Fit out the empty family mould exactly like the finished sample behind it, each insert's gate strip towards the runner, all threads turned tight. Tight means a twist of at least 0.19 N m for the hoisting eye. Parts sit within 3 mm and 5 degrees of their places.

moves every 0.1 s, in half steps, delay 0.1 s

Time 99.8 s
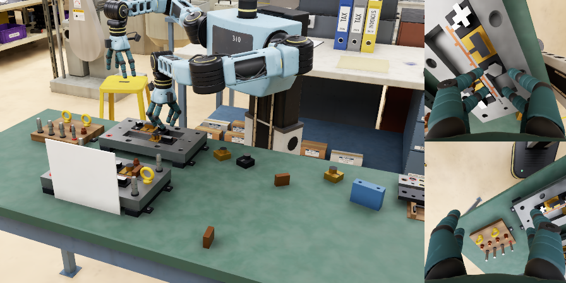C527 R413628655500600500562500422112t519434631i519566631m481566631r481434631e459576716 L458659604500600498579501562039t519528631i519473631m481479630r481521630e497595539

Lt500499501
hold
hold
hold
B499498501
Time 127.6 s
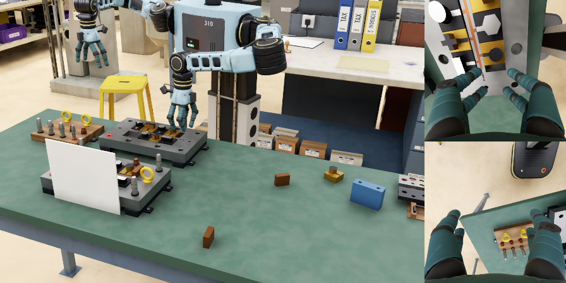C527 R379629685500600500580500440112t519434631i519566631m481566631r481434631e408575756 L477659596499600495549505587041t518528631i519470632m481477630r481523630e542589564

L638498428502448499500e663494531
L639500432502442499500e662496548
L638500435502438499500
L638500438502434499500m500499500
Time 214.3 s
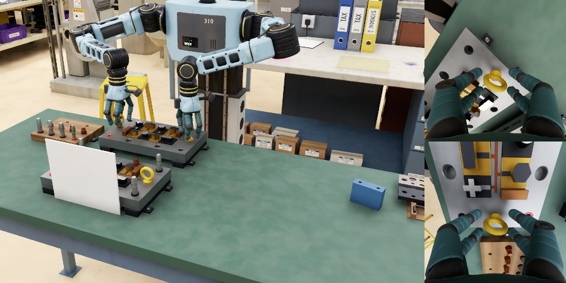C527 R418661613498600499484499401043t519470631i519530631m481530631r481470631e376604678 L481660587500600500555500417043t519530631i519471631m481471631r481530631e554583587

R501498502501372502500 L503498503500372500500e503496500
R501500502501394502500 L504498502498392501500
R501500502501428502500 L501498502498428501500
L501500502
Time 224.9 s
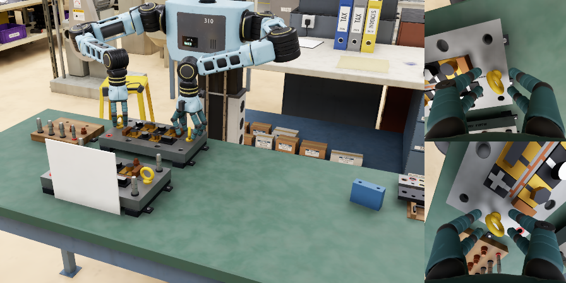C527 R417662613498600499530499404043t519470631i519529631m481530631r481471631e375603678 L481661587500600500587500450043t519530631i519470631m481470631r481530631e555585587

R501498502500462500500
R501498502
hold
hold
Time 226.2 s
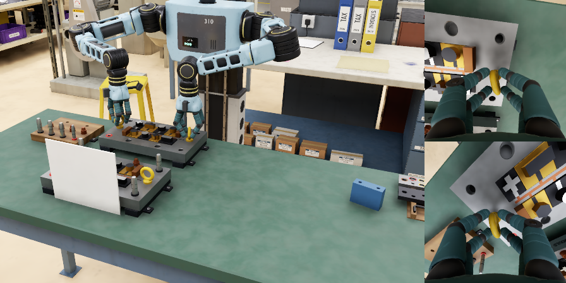C527 R418662613499600498551499414008t519485631i519510629m481515631r481490629e375603678 L481661587500600500596500472012t519512631i519483631m481488632r481518631e554585587

Rt499519489i500477485m500470481r500524484 Lt500487493i500525488m500521488r500474488
Rt499518491i500479487 Lt500486492i500527485m500523485r500472484
R500496500500512500500t499517491m500472483 L501498502500512500500t500485491i500527484m500524484r500471483
R500496500500532500500 L501498502500532500500t500486492m500524485
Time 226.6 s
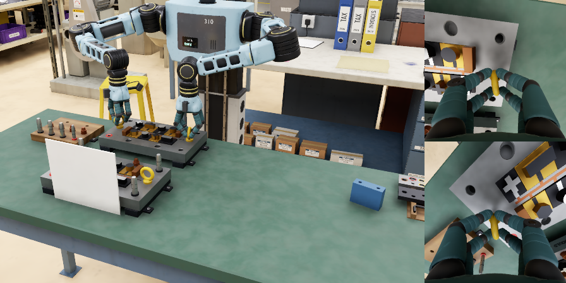C527 R418662614499600498551499414001t519489629i519506627m481512629r481492628e375603678 L481661587500600500596500472003t519508628i519488630m481493629r481513630e554585587

R500496500500564500500 L501498502500564500500t500486492i500528483m500524484
R500496500499598498500 L501498502500598500500t500485491i500529482m500525483r500470481
R498496501497624497500e502502499 L501498502500622500500t500485492m500526483r500469481
R500496503497638497500 L501498502500636500500i500530482
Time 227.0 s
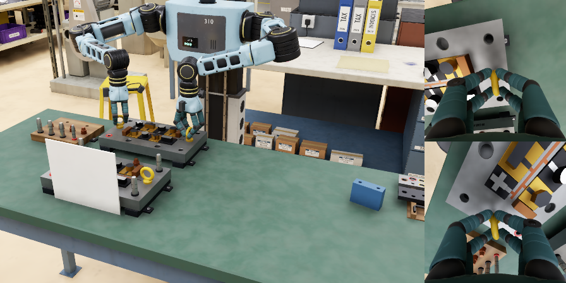C527 R418662613498600499518499402001t519489629i519506627m481512629r481492627e376604677 L481661587500600500580500440003t519507628i519488630m481493628r481513630e554585587

R500496503497644497500 L501498502500642500500
R500496503497644497500 L501498502498644501500e500494500
R499496506497646497500 L501498502498644501500
R499496506497646497500 L501498502498644501500
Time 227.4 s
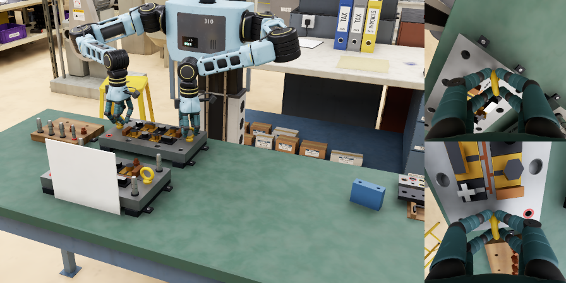C527 R418662613498600499444498417001t519489629i519506627m481512629r481492627e376604677 L481661587500600500515500401003t519507628i519488630m481493628r481513630e555585587

R501496507497646497500 L500498503499644498500
R501496507497644497500i500478485m500471482 L500498503499644498500
R504496507497644497500 L500498503499644498500
R504496507497644497500 L501498504498644501500
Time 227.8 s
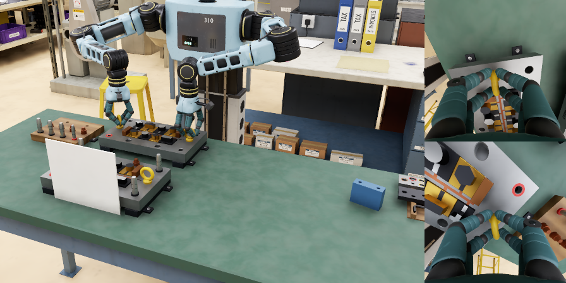C527 R417662613498600499402498482002t519489629i519507627m481512629r481493627e376606678 L481661587500600500440500420003t519507628i519488630m481493628r481513630e555585586

R505496509496646495500 L501496504498644501500e496494501
R506496508495646497500e503514500 L501496504498644501500
R506496508496646498500 L501498504500644500500
R508496506496644498500 L501498504500644500500
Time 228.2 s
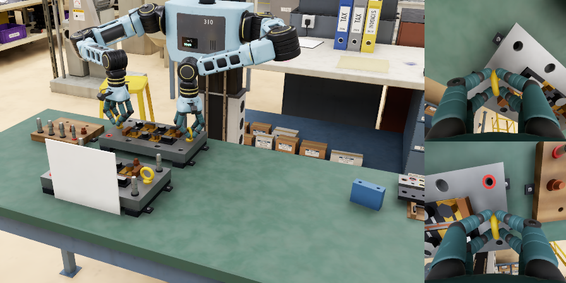C527 R417662613499600499419499558002t519489629i519507627m481512629r481493627e377609679 L481661587500600500401500487003t519507628i519488630m481493628r481513630e555584587

R508496506496644498500 L501498504500644500500
R508496506496644498500 L501498504500644500500
R509496505496644498500 L501498504500644500500
R509496505496644498500 L501498504500644500500
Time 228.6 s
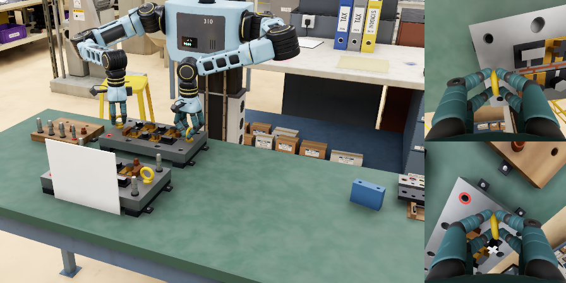C527 R416662613499600499484501599002t519488629i519506627m481512629r481492627e377610679 L481661587500600500421500562003t519507628i519488630m481493629r481513630e554584587

R510496502496646498500 L501498504500644500500
R510496502496646498500 L503498503500644500500
R508496501497646497500 L503498503500646500500e497498500
R508496501497644497500 L503498503501646502500
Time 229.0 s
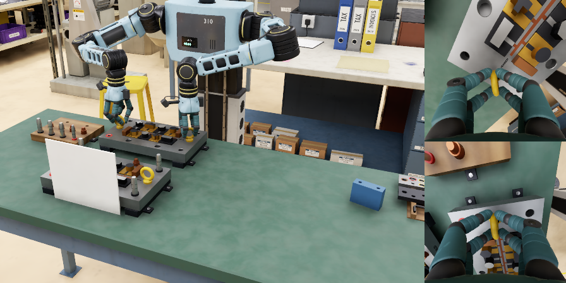C527 R417662614499600499560502580001t519488629i519506627m481512629r481492627e378613680 L481661587500600499489501599003t519507628i519488630m481493629r481513630e554584587

R507496499499644498500 L503498503500644500500
R507496499499644498500 L503498503500644500500
R506496498499646498500 L503498503500644500500
R506496498497646500500 L503498503502644499500t499486493e500496500
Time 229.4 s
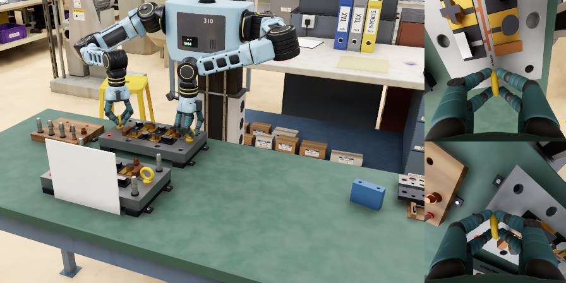C527 R417662614499600499599501514001t519488629i519506627m481512629r481492627e379616680 L481661587500600499563501577003t519507628i519488630m481493629r481513630e554584587

R503496497497636500500 L503498503502634499500
R503496497499620498500 L503498503500618500500
R502496499499590498500 L503498503500586500500
R502494499499554498500t499516492 Li501529482m501525484e500492500
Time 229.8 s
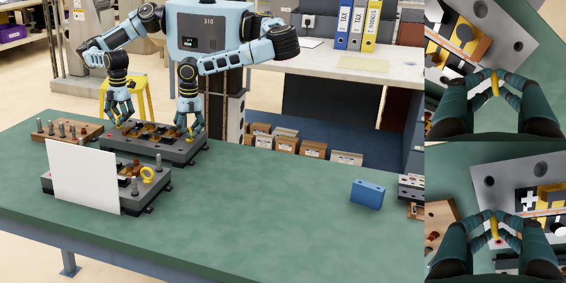C527 R418662614499600499584501445001t519488629i519506627m481512629r481492627e381619680 L481661587500600500599500516003t518508628i519488630m481493629r481513630e554584587

hold
hold
L503498503499502498500t500486493r501470482
hold
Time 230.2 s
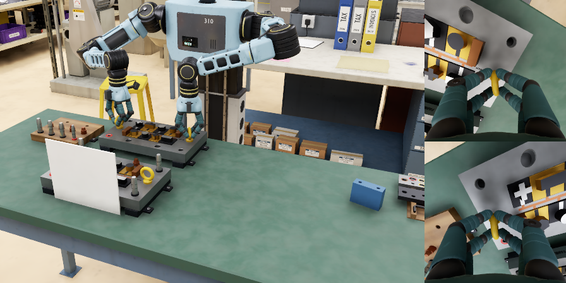C527 R418662614499600499574500432001t519488629i519506626m481512629r481492627e381620680 L481661587499600500600501502003t518508628i519488629m481493629r481513630e554583587

hold
R501498502
hold
hold
R501498502
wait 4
Ri500480487m501473484 Lt500487494i500527484m500523486r500472483
R500496500500498500500t500508497i500490495m500486494r500511494 L501498502500498500500t500494497i500514493m500512494r500485493
R499496498500496500500t500499500i500501500m500501500r500499500 L501498502500496500500t500501500i500499500m500499500r500501500
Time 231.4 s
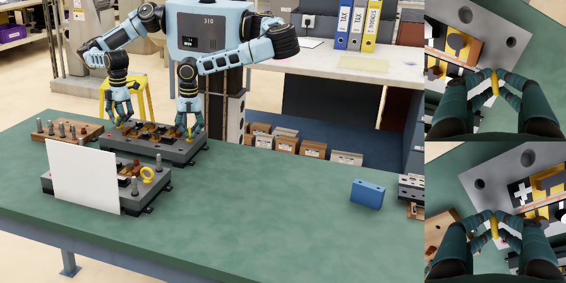C527 R418663614499600499574500432001t519488629i519506626m481512629r481492627e381620681 L481661587500600499600500501003t519508628i519488629m481493629r481513630e554583587

R499496498500494500500t500498500i500502500m500502500r500498500 L501498502500494500500t500502500i500498500m500498500r500502500
R500496500500494500500t500496500i500504500m500504500r500496500 L501498502500492500500t500504500i500496500m500496500r500504500
R500496500500492500500t500488501i500514502m500513501r500486502 L501498502500490500500t500513501i500488500m500486500r500512500
R501498502501490502500t499483501i500522503m500515501r500480502 L503498500498490501500t500520502i500483501m500478501r500516501
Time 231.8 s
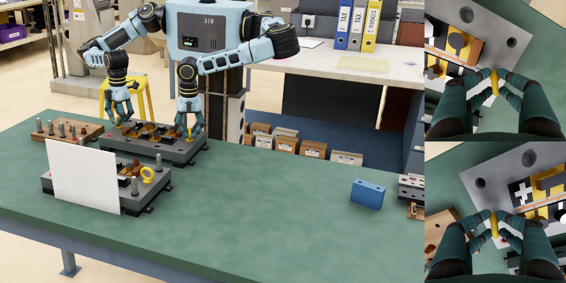C527 R417662614499600498575500434007t519485629i519509627m481514629r481489628e381620680 L481661587500600500600500504009t519510629i519485630m481490629r481515630e554583587

R501500502501488502500t499487501i500518503r500484502 L503500500498488501500t500516502i500487501m500483502r500512501
R501500502501484502500t500494501i500511502m500507501r500491502 L503500500498484501500
R501498502500476500500 L503500503500476500500
R501498502500464500500r500498501 L501498502500464500500
